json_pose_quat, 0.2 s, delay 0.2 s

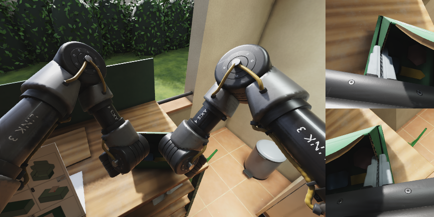R 519 -59 994, 74 2 -67, 1 -100 -3, 2. L 510 160 993, 74 3 -67, 7 -100 4, 2. Base. Head 3 39. Camera 135 4 1510, 78 4 -63, 5 -100 0
{"right": {"position": [0.519, -0.059, 0.994], "rotation": [0.014, -0.914, 0.001, -0.405], "gripper": 0.002}, "left": {"position": [0.510, 0.160, 0.993], "rotation": [0.001, 0.913, 0.040, 0.405], "gripper": 0.002}, "base": [0.000, 0.000, 0.000], "head": [0.050, 0.680]}

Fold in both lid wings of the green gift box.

{"right": {"position": [0.517, -0.060, 0.991], "rotation": [0.014, -0.914, -0.001, -0.406], "gripper": 0.000}, "left": {"position": [0.510, 0.159, 0.991], "rotation": [-0.004, 0.913, 0.034, 0.406], "gripper": 0.000}, "base": [0.000, 0.000, -0.001], "head": [0.048, 0.680]}
